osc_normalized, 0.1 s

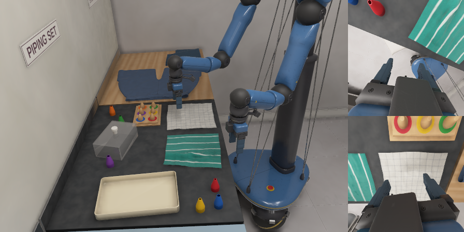R 582 -99 912, 0 0 -100, -20 -98 0, 90. L 504 360 913, 3 2 -100, -18 -98 -2, 69. Base. Camera 1068 1199 1692, -28 -80 -53, -93 37 -6

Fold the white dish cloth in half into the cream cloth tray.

[-0.028, -0.028, -0.009, 0.001, -0.001, -0.117, -0.19, 0.010, -0.085, -0.011, 0.001, 0.000, -0.111, 0.24, 0.000, 0.000, 0.000]
